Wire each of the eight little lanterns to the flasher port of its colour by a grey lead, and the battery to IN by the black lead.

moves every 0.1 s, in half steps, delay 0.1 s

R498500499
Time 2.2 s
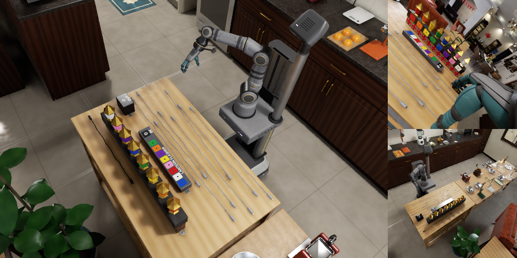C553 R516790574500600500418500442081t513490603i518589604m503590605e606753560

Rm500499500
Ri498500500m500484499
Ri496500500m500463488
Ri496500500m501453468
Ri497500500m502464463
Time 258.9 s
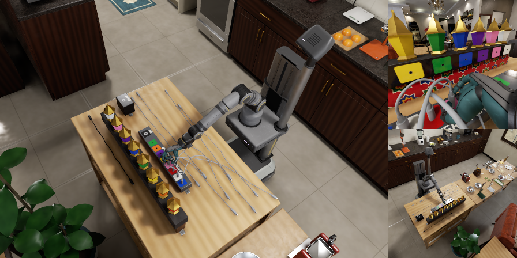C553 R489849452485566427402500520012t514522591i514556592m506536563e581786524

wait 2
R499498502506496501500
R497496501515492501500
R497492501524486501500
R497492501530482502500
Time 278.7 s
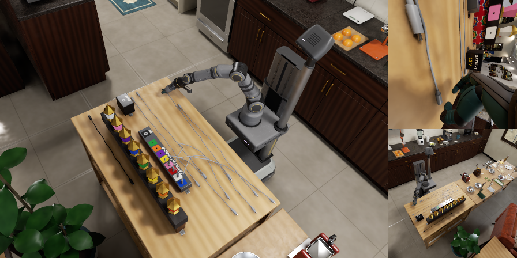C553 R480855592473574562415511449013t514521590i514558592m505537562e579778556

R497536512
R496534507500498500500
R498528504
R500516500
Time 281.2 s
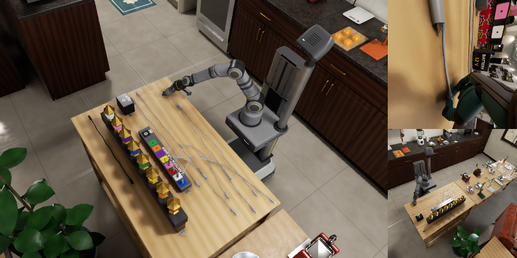C553 R479863594472574561416511447003t514527590i515548592m505537556e577781564

R500472496498500499500
R499452479491502496500
R501436458482502491500
R501418434472504489500
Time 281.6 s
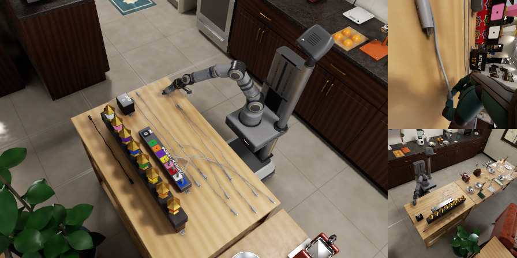C553 R479858593473576559416511448003t514527590i516548592m505537554e577780561

R505410418465506485500
R505418402460508482500
R504436391459508480500
R504460382457506479500
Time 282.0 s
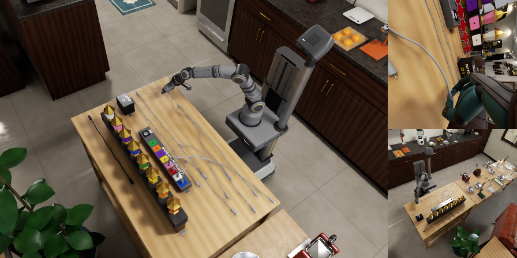C553 R480845578481588544415508448003t514527590i516548592m505537554e581777551

R505476376456506481500
R506486374456506481500t501505498i500495497m500501499
R505490371456506481500t501506498i501494497
R504492373456506481500t501507497i501493496m500501499
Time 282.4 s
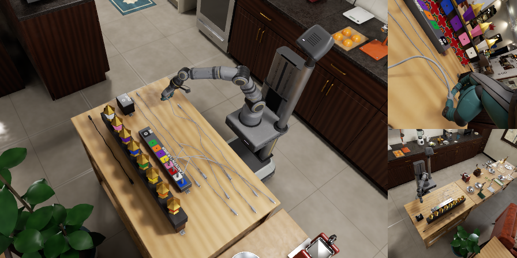C553 R481841556493598521413505450003t515527590i515548592m505537554e581777548

R505494371456506481500t501508497i501492496
R505494371456506481500t501509496i501491495m500500499
R507492372456506481500t501510496i502491495
R506494374456506481500
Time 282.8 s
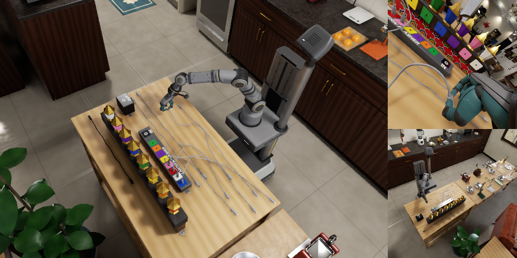C553 R483840534505600496412502453004t515527590i515548592m505538553e579779545

R506494374455506483500
R504494373456508481500
R505494371456508481500
R507494372456506481500
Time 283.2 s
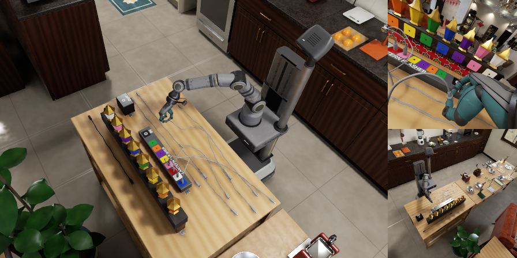C553 R484838511515594470410501456003t515527590i516548592m505538553e577781543

R507496372455506483500
R506496374455506483500
R506498374458508482500
R502506378461506483500
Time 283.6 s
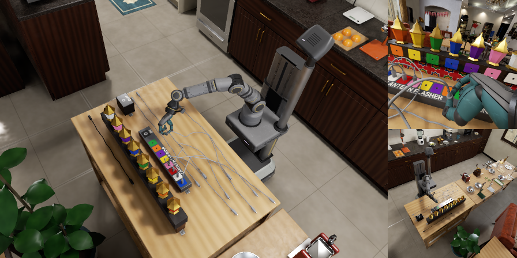C553 R486837489523581447409500459003t514527591i516548592m505538553e574784540

R497516387467506486500
R492528403474504489500
R489534417481504493500
R490534435487502496500
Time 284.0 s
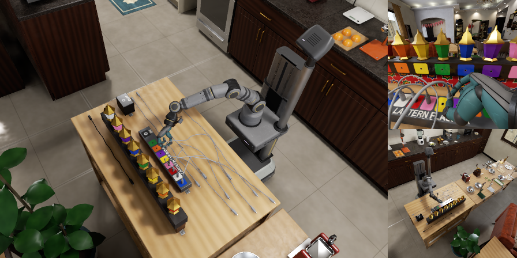C553 R485840470528568432407500462003t514527591i516548592m505538553e569790536

R490530453t502508496i501492495
R492522471t502505498i500495497
R494512484t502504498i500496498
R497506492t501504498
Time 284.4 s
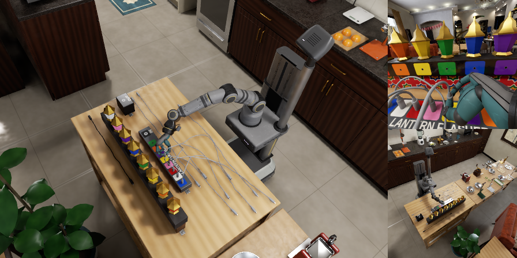C553 R484845462529565429407500463003t515527591i516548592m505538553e565796533

Rm500500501
hold
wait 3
R499498502
R500498504
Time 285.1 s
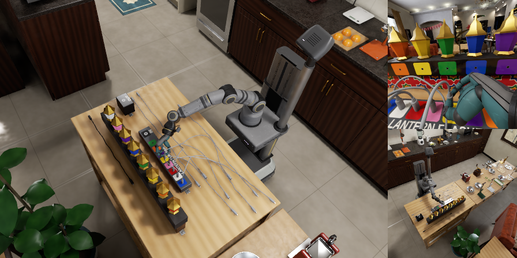C553 R484845461528565429407500463003t516527590i516548592m505538553e565797532

hold
hold
R500500500
hold
hold
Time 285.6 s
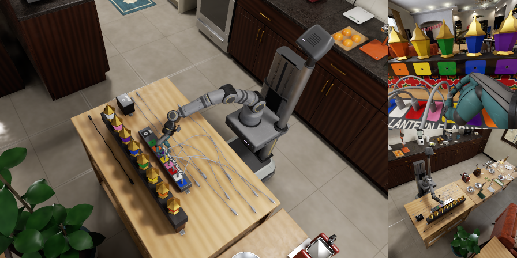C553 R484845461528565429407500463003t516527590i516548592m505538553e565796532

R500502500502500501500
R500506500504500502500
R500510500505500503500
R500512500505500503500
R499512502
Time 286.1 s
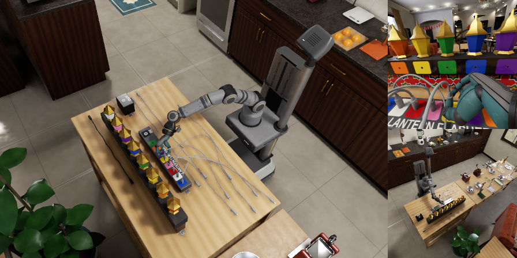C553 R484846461528566430407500463003t516527590i516548592m505538553e565797532

R499512502
R499510502
R500508500
hold
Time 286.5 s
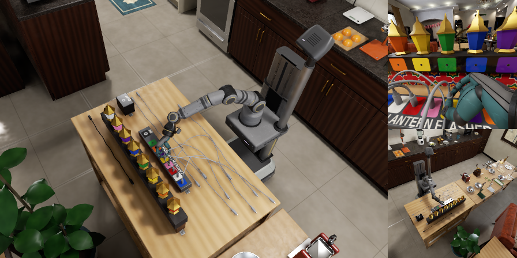C553 R484848461527567431407500463003t516527590i516548592m505538553e565797532

Rt500505498i501495498
Rt500506497i501494497m500500499
Rt500507497
Rt500508496i501492496
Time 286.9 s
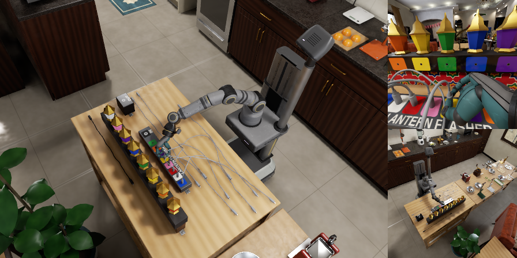C553 R484849461527567431407499463003t516527590i516548592m505538553e565797532

Rt500511495i502490494
R500502500507500504500t501517491i503485490m500500501
R500502500514502507500t501518490i502484489
R498500499524502514500t502519489i500483488
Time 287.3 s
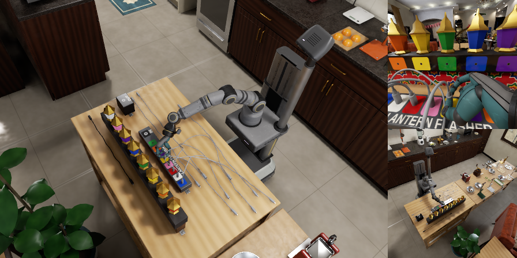C553 R484849461527568432407500463003t516527590i519547592m505538553e565797531

R501502498531502518500m500500499e527490468
R501502498535502519500
R501502498537502520500
R501504498539504521500
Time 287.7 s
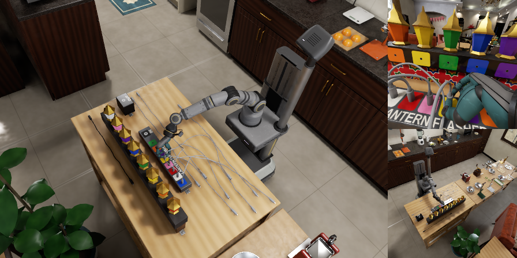C553 R483849461520580443407497463003t516527591i516547592m505538553e569795527

R501504498539504521500
R501504498539504521500
R501504498539502521500
R500506500539502521500
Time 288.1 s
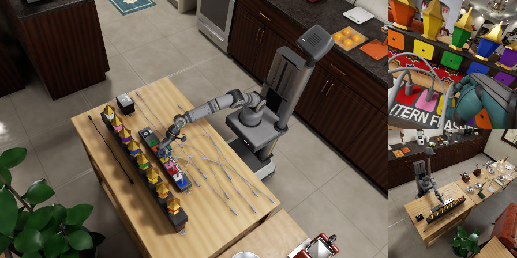C553 R484849461509592462407494464003t516527591i516547592m505538552e574794521

R501506498539502521500
R500506500534504517500
R501504498527502513500
R498504499516502508500
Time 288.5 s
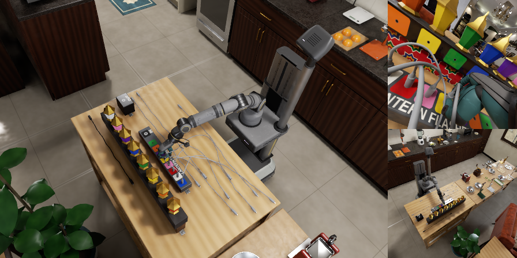C553 R483850462498598480407491464003t516527590i515547592m505538552e579796515

hold
hold
R497506501502500501500
hold
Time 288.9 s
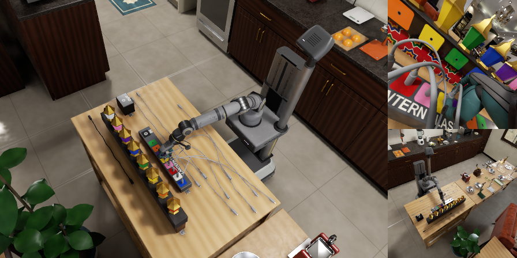C553 R483850462493599489407490464003t516527590i515547592m505538552e580797513

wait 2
R498508504
R498510504
R498512504
hold
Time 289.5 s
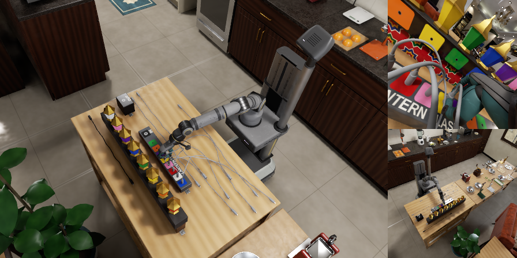C553 R483850462493599489408489464003t516527590i515547592m505538552e580797513

R497512501
hold
hold
hold
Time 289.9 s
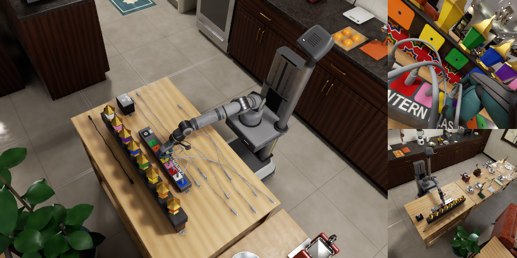C553 R483850462493599489408489464003t516528590i515548592m505538552e580797513

R496506503
R496504503t501518490
R496502503t500514494i503487492m500500502
Rt499505498i501498497m500500505
Rt498498500i499505499m500498507
Ri499507499m500499506
Rt498497500i499507500m500500503
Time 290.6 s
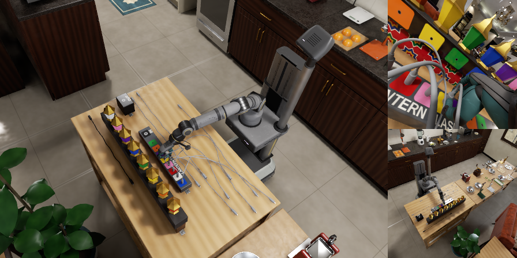C553 R483850462493599489407490464003t516527590i515548592m505537555e580797513

R500500500t499498501i499503501m500500502
Rm500500503
R500498500i500499500
R500492500
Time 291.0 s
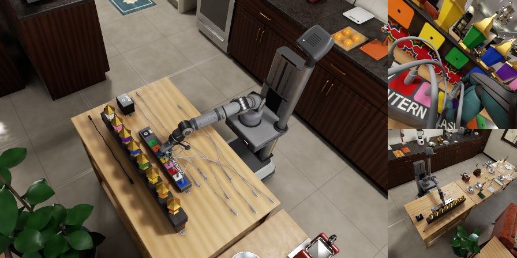C553 R483850462493599489407490464008t514525590i514555592m506536560e580797513

R500484500499500502500t501500500
R500478500
R501476498498500504500
R500482500
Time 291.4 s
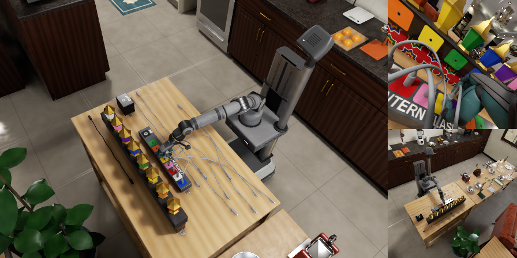C553 R483849462493599489408489464008t514524591i515554591m506536562e580796513

hold
hold
Rt500502500i500497500
Rt500505500i501495500
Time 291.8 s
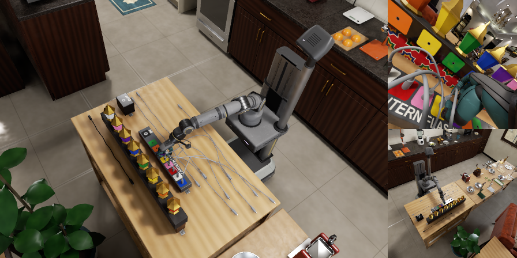C553 R483846462491599489408488464008t515525591i515554591m506536562e581796513

hold
Ri501495500
Ri500495500
Rt500502500i500495500
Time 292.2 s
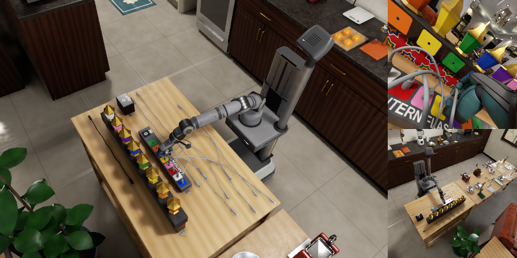C553 R483846462491599489408488464001t515529591i516548592m506536562e581796513

Rt500503500i501495500
Rt500501500i500498500
R500500500t500505497i501495497m500500499
Rt501511494i502489493m500500497
Rt502516490i503485489
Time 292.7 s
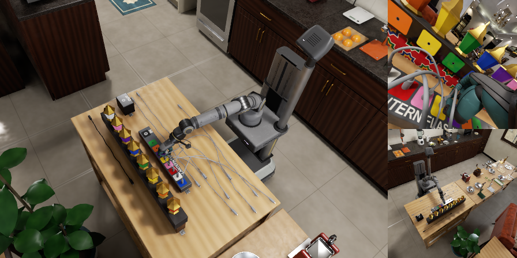C553 R483846462491599489408488464000t515530591i516545592m506536562e581796513

Rm500500497
Rm500500497
Rt501512493i502488492
Rt501509495i502492495m500500497
hold
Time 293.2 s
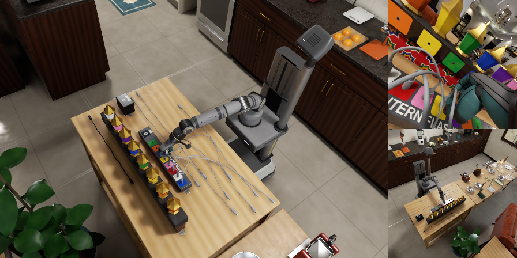C553 R483846462491599489408488464000t515530591i516545592m506536558e581796513

Rm500500497
R499504502
R499510502
R499514502m500501498
R499518502t501510494i502490494
R499522502t501512494i502488493
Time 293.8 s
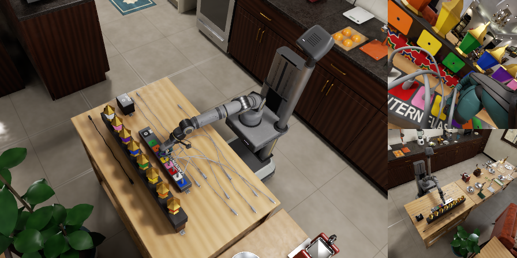C553 R483846462491599488408487464000t515530590i516545592m506537554e581795513

R499524502t502513493i503487491
R500526500t502515492i503485490
R498528499t502516491i503484489
Ri504483489
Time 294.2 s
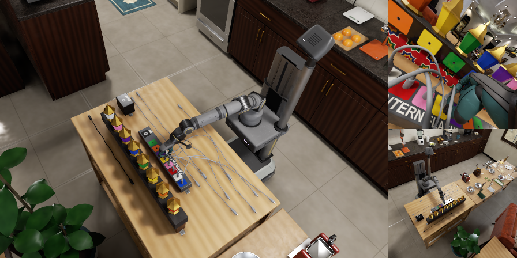C553 R483847461490599488408487464000t515531590i516545592m506537553e581795513

R497528501
R499528502
hold
hold
